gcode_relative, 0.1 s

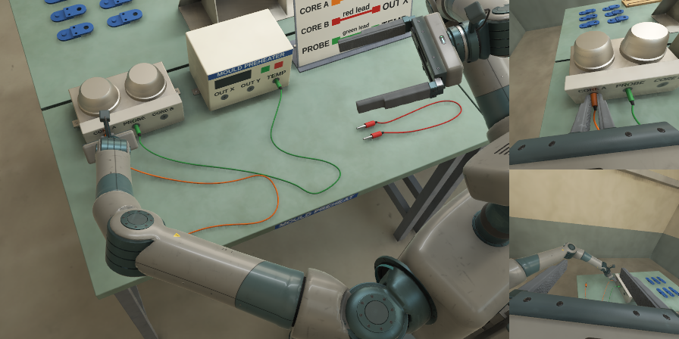R 392 23 586, 47 83 -29, 87 -49 1, 128. L 902 346 59, 67 -16 -72, -24 -97 0, 15. Base. Camera 36 545 1270, 39 -33 -86, -61 -79 3

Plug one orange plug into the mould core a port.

T1 G91 G1 X9.1 Y8.7 Z-7.8 A-0.6 B-0.2 C0.0 S88.0
T2 G91 G1 X0.0 Y0.0 Z0.0 A0.0 B0.0 C0.0 S33.6
